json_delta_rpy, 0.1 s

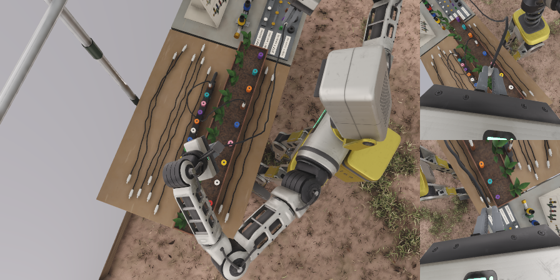R 390 -262 359, 6 28 -96, 100 1 7, 10. L 330 274 397, -12 -61 -78, -83 50 -26, 10. Base. Camera 274 388 1135, 12 -16 -98, -82 -58 0

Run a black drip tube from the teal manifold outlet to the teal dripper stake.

{"right": {"grip": 0.00}, "left": {"grip": 0.00}, "base": {"forward": 9.2, "left": -0.3, "turn_left": -1.5}}
